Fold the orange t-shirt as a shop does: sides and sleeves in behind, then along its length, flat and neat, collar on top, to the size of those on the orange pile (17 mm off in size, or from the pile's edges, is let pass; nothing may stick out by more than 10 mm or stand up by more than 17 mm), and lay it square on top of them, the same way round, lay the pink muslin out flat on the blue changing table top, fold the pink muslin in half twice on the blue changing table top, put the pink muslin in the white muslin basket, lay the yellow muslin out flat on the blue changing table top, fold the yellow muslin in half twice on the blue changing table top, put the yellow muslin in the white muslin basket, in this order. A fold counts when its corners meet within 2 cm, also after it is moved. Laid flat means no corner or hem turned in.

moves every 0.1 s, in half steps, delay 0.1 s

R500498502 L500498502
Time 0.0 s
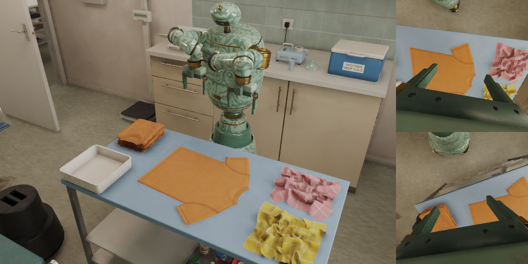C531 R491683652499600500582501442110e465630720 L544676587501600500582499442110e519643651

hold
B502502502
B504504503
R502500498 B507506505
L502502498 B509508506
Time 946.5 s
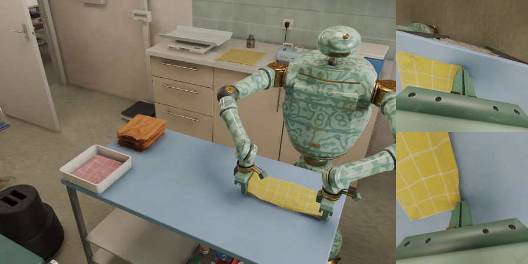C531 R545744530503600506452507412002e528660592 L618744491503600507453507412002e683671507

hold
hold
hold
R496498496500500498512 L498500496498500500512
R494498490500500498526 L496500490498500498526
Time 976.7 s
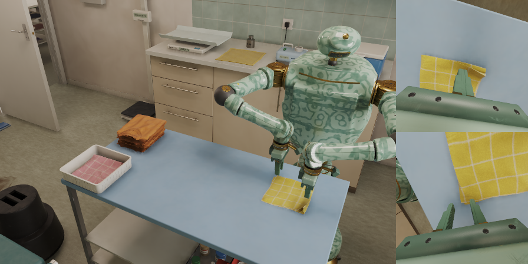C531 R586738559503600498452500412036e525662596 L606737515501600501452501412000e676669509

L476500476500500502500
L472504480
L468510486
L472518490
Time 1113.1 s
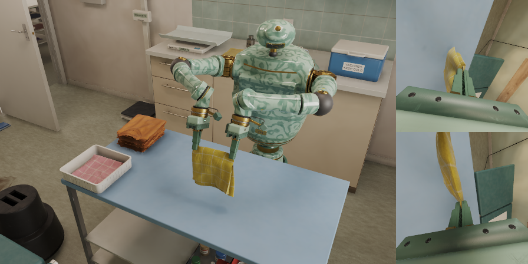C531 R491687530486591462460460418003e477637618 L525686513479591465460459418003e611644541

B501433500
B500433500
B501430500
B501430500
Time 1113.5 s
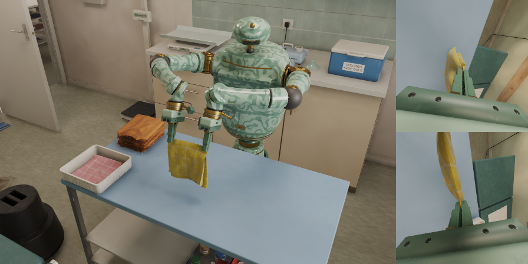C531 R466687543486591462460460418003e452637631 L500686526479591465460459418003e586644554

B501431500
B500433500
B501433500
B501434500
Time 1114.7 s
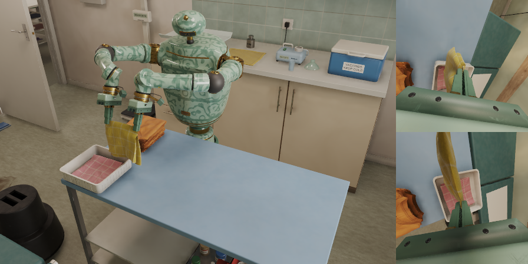C531 R394687581486591462460460418003e379637669 L428686564479591465460459418003e514644592

B501457500
B501461500
B501465500
B500469500
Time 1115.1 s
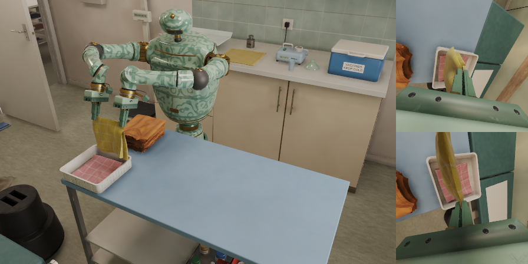C531 R378687589486591462460460418003e362637678 L412686572479591465460459418003e497644601

B500473500
B500478500
B500482500
B500487500
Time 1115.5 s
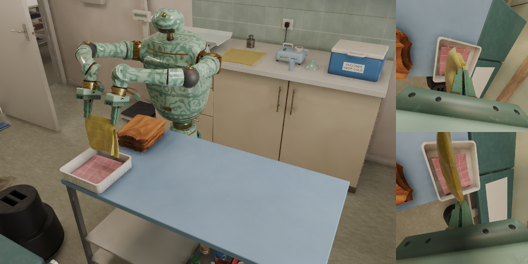C531 R368687594486591462460459418003e352637683 L403686577479591465460459418003e487644607

B500492500
hold
hold
R502498500
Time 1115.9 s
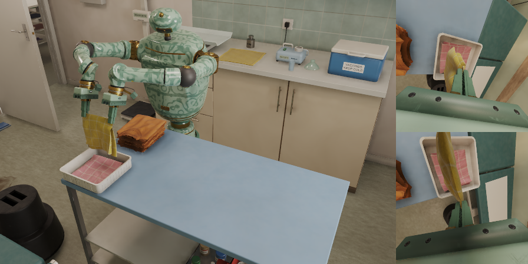C531 R366687596486591462460460418003e349637685 L400686579479591465460459418003e483644609

hold
hold
hold
hold
R498500492498500502509 L498500492498500502500
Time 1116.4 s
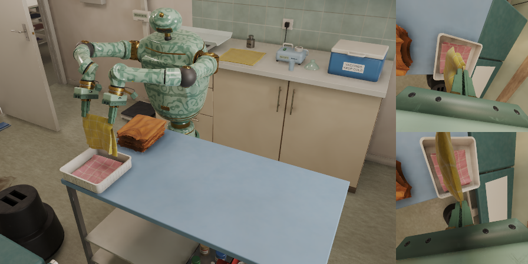C531 R366687596486591462460460418003e349637685 L400686578479591465460459418003e483644608

R496504484494500502500 L496504484494500502500
R494506476492500504500 L494506476492500504500
R492506472492500504490 L492508472492500504500
R492508470492500504500 L492508470492500504500
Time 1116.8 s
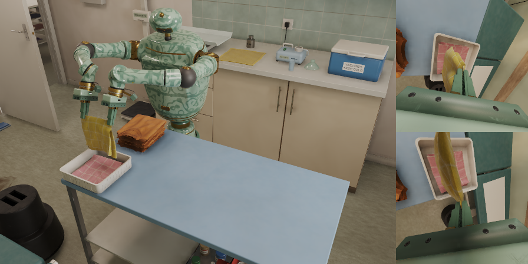C531 R365688592484590458460456420003e350639683 L399687574477589462461455420003e483646608

R492510468490500506500 L492510468490500506500
R488512466488500506500 L490512464488500506500
R488512464488500506500 L488512462488500506500
R488514462488500506500 L486514462488500506500
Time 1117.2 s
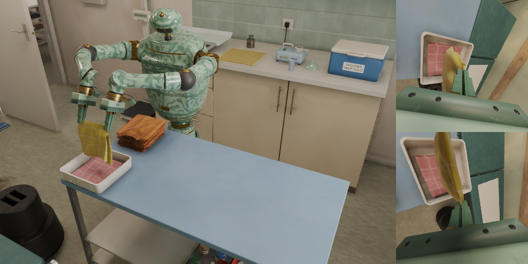C531 R363691584481586452462449423003e353643680 L397690567474586456462449423003e481649608

R486516462488500508500 L486516462486500508500
R486518462486500508500 L486520464486500508500
R486520464486502508500 L486520464486500506500
R484520466486502506500 L486518464486502506500
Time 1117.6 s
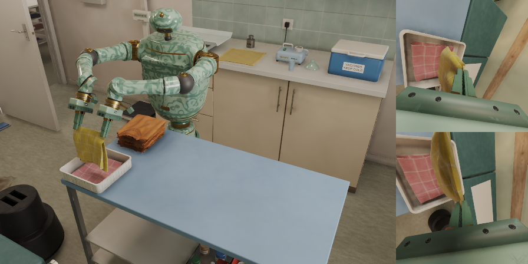C531 R360694577478581446465442427003e355646677 L394693560470581449464441428003e480653609

R484520466486502506500 L486516466488502508500
R486516468486502506500 L486516468488502506500
R486514470488502506500 L486514468490500506500
R486510472492500504500 L488512472492500504500
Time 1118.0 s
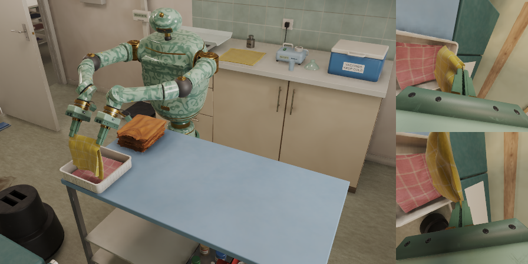C531 R357699569474575439466434433003e358652674 L391698552466575443466433433003e477658610

R488510474492500504500 L488508474492500504500
R488508478494500504500 L490506478492500504500
R490506482494500504500 L490506482494500504500
R494500490 L494502490
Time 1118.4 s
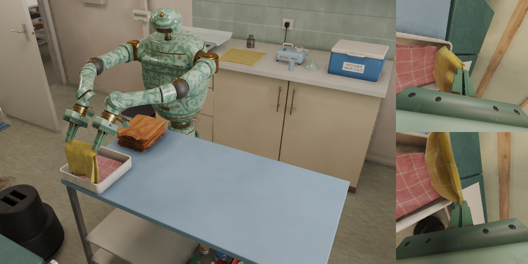C531 R355701564472571435468429437003e363656671 L389700546464571439468429437003e473661612

hold
hold
hold
hold
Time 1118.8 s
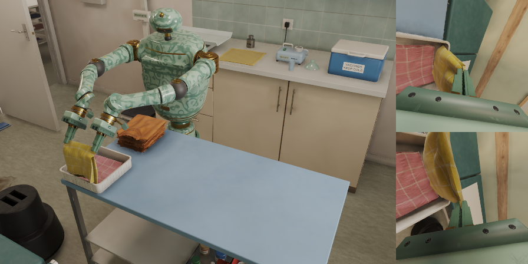C531 R354702562471569434469428438003e364657671 L388701545464569438469428438003e472661613

hold
hold
hold
hold
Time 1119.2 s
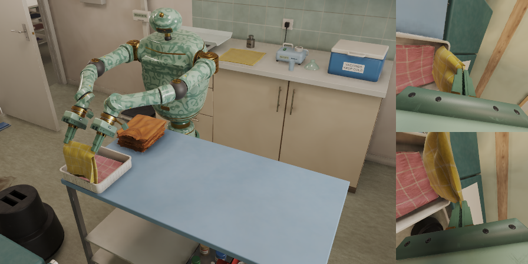C531 R354702562471569434469428438003e364657671 L388701545464569438469428438003e472661613

R502498506500500500509 L504498506
R504498510500500500490 L506498512
R506498514 L506498514500500498500
R506500514502500498500 L506498512
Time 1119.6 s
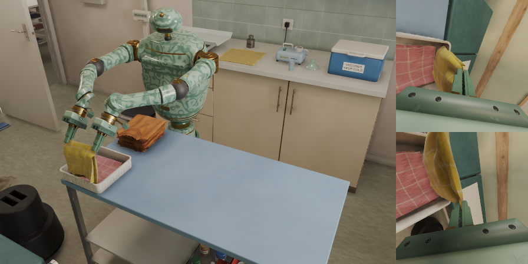C531 R354702563471569434469428438003e363656671 L388701546464569438469428438003e474661612

R504500512 L506498510502500498500
R504500508 L504500506
R502504504 L502506504
R498510500 L500512502
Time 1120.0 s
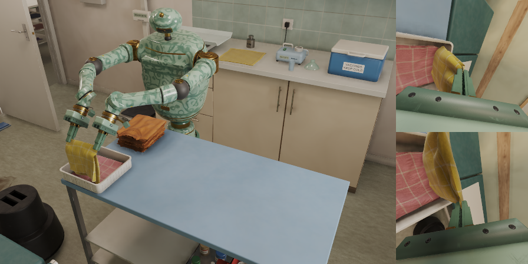C531 R355702565472570435468429437003e360656673 L389701548465571439468429437003e475661611

R498514498 L500514498
R498514496 L498514496e496502504
R498512496498500502500 L498512496498500502500e492498500
R498510496 L498508496e496498502
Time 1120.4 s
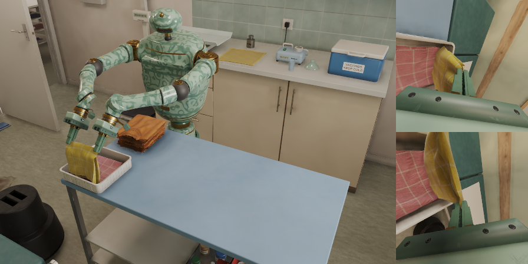C531 R355705565472570435468429437003e361657672 L389704548465571439468429437003e474662611

R500508500 L500508498
R502508502 L502508502
R502508506502500498500 L504508506500500498500
R502506506 L504506506
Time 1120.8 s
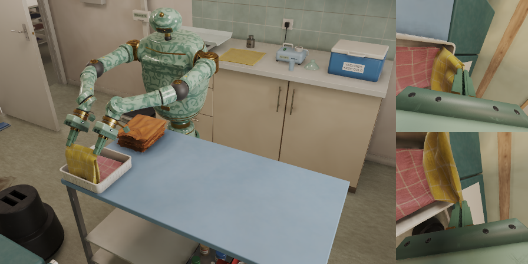C531 R354707564471570434469428438003e362659672 L389706547464570438468429438003e474662612

L502502504502500500500
L502500502
hold
hold
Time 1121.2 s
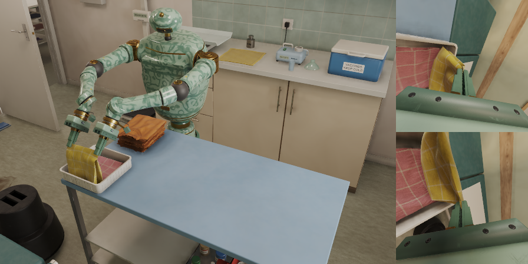C531 R355708565472571435468429437003e361659672 L389707548464571439468429437003e474662612

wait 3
R504502508502500500509 L504502506502498498500
R506506514506500498490 L506506512504498498500
R508508516508500496500 L506510516506500496500
R508510516508500496500 L508512516508500496500
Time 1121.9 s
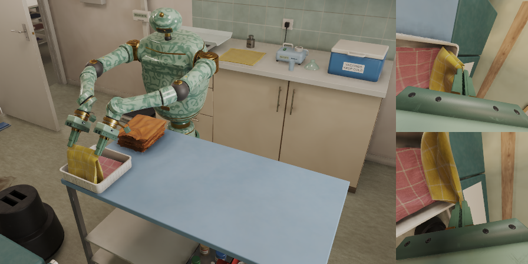C531 R355709566472572436467431436003e361659673 L390708549466572440468431436003e474662611

R508512518508500496500 L508514518508500496500
R510514520510500496500 L510516520510500496500
R512514522510500496500 L510516522510500494500
R512516522510500494500 L512518522510500494500
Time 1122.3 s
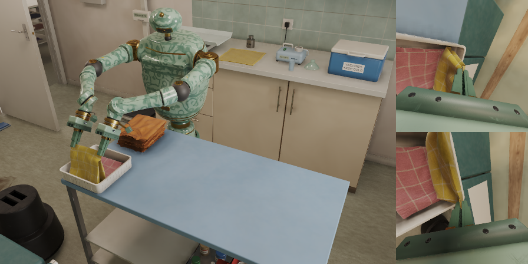C531 R357712570475577441465436431003e360659673 L391711552468577444466436431003e475663611

R510520524512500494500 L512520522512500494500
R512522522512500494500 L512522522512500494500
R512524522514500494500 L510522522512500494500
R512524522514500494500 L512524522512500494500
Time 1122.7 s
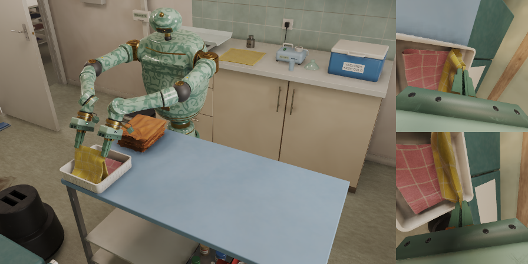C531 R359716574478582448463443427003e359659674 L393716557471582451463443426003e476664611

R512526522512500494500 L512526522514500494500
R512526522512500494500 L512526522514500494500
R512526522514500492500 L510524522514500494500
R512524520514500492500 L510524520512500492500
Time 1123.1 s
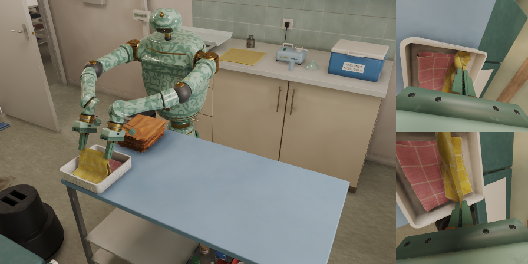C531 R362723579482588457460454421003e360661674 L396722562476588460461454421003e476665611

R510522520512500494500 L510524518512500492500
R508522518512500494500 L510522518512500494500
R508522518512500494500 L510522518512500496500
R510520516510500494500 L508520516510500496500
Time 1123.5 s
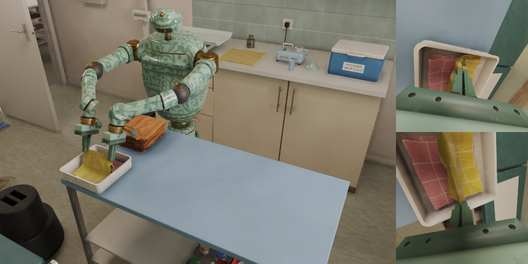C531 R364727583486592464458462417003e360662673 L398727565480592467459462417003e475667612

R508518514510500496500 L508518516510500494500
R506518512508500496500 L506518514508500494500
R506516512508500496500 L506516510506500496500
R506512510506500496500 L506512510506500498500
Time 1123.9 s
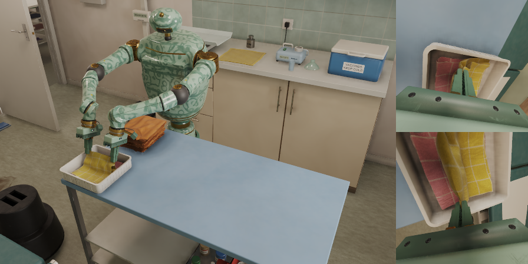C531 R365731586490595471457469415003e362664672 L399731568483595474457469415003e474668613

R504506506504500498500 L504506506
hold
hold
hold
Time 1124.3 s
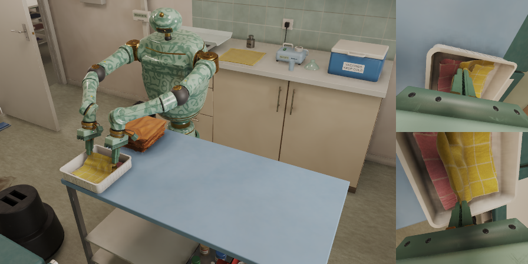C531 R366733587491596474457473414003e363665672 L400733569484596477457472414003e474669613

R502502504 L502500502502500498500
R502504506502500500500 L502502504504500498500
R502506506504502498500 L502506506504502498500
R504508506506502496500 L504508508504502498500
R506508508506500496500 L506508508506500498500
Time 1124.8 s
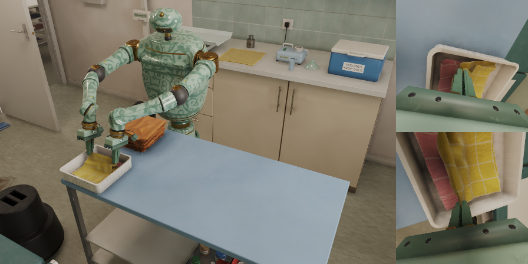C531 R366734588492597475456474414003e363665672 L400734570485597479456474414003e473669613

R506508510506500498500 L506508510506500496500
R504510512506500498500 L504508510508502496500
R506512512506500496500 L504510510508502496500
R506510510508502496500 L506510510506502496500
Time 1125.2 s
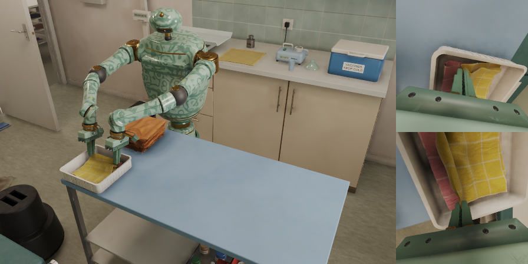C531 R367737589494598480455479413003e364666671 L401736572487598483455479413003e471670614

R506510510508502496500 L506510510506502496500
R506510510506500496500 L506510510508500496500
R508510510506500496500 L506508510506500498500
R508508510506502498500 L506506508506502498500
